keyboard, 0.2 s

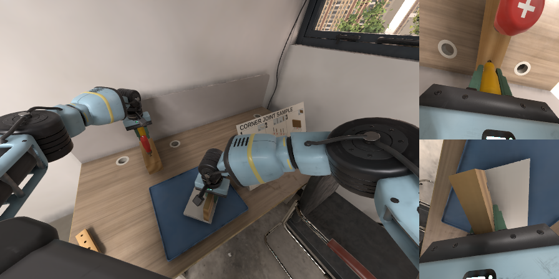R 9 531 263, 0 100 0, -96 0 29, 18. L -331 451 542, -1 100 1, -87 0 -49, 27. Base. Camera 580, 0 65 76, 100 0 0

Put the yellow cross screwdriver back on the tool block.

R> x18 L> a1 f5 x27
